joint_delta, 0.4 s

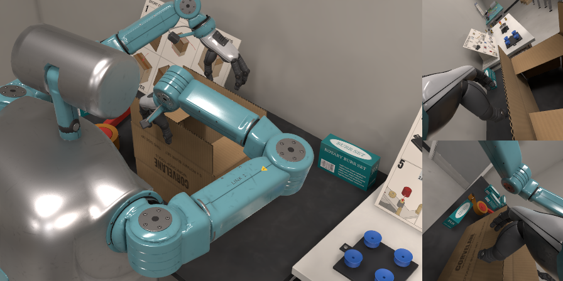R joints 95 8 -77 113 70 -71 22, 356 121 1068, 16 0 -99, 14 99 2, 62, tips 15 9 125, 21 85 125, 4 86 125. L joints 82 27 -44 68 81 -87 -33, 609 164 1071, 1 0 -100, -42 91 -1, 62, tips 15 -9 124, 21 -86 126, 4 -86 125. Torso joints 303. Base. Camera -334 -808 1984, 52 57 -64, 73 -68 0

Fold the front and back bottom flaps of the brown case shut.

R495500495504488504505501t500499500m500501500 L492503498509494515504501t500500500i500500500m500501500
